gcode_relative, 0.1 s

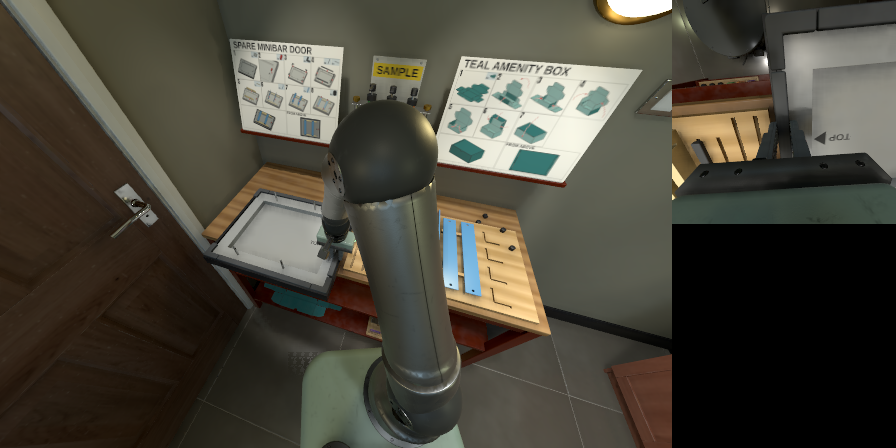R 422 117 64, 6 -2 -100, 37 93 0, 17. Base. Camera 10 145 697, 65 -4 -75, -6 -100 0

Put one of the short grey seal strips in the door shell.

G91 G1 X0.4 Y-0.3 Z-1.4 A0.0 B0.0 C0.0 S0.1
